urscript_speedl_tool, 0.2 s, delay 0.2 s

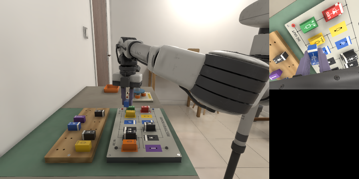R -27 217 528, -1 100 0, 97 1 -23, 19. Base. Camera 307, 0 29 96, 100 -1 0

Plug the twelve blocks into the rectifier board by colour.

speedl(in_tool([0.036, 0.134, 0.008, -0.01, 0.01, 1.97]), a=5)
rq_move(255)
set_base([0.000, 0.000, 0.00])
